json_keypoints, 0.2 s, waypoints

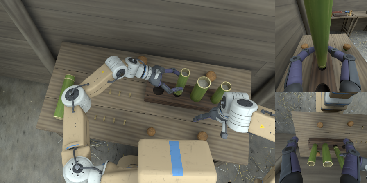R 308 -157 1045, 0 0 -100, 0 100 0, 126, tips 0 -74 146, 0 74 147. L 491 -19 939, 0 -94 -35, -100 0 0, 31, tips 0 24 145, 0 -23 146. Base. Camera -6 85 2091, 35 6 -94, 17 -99 0
{"right": {"points": [307.7, -157.0, 1165.4, 307.5, -229.9, 1045.3, 307.5, -83.8, 1045.5], "thumb": [0.0, -74.4, 146.1], "index": [0.0, 73.7, 146.7]}, "left": {"points": [490.0, 93.2, 980.4, 465.3, -19.6, 939.0, 515.8, -19.3, 938.9], "thumb": [0.0, 24.0, 144.9], "index": [0.0, -23.1, 145.8]}, "base": [0.0, 0.0, 0.000]}

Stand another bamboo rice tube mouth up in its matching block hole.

{"right": {"points": [307.5, -156.7, 1165.4, 307.3, -229.7, 1045.3, 307.3, -83.6, 1045.4]}, "left": {"points": [490.2, 94.0, 964.3, 473.1, -18.6, 922.3, 508.6, -18.4, 922.5], "thumb": [0.0, -8.0, 130.2], "index": [0.0, 21.2, 120.8]}}
